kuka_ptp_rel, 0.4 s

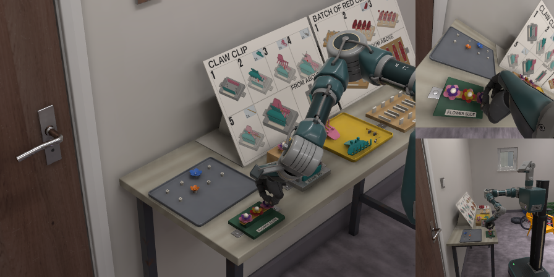R joints 92 17 -111 118 54 -97 135, 450 14 34, 2 1 -100, 87 -50 1, 0, tips 17 43 103, 19 53 105, 6 44 66, -10 40 59, -21 41 53. Torso joints 629. Camera -207 1178 1056, 49 -69 -53, -82 -57 -2

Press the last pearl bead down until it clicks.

PTP_REL {A1 0.35, A2 0.89, A3 1.97, A4 1.10, A5 0.53, A6 -1.23, A7 -0.74}
SET_index({index_x -0.1, index_y 0.4, index_z 0.3})
SET_middle({middle_x 0.1, middle_y 1.1, middle_z -2.8})
SET_ring({ring_x -0.9, ring_y 1.7, ring_z -2.1})
SET_little({little_x -0.4, little_y 1.4, little_z -2.4})
SET_torso({t1 4.4})
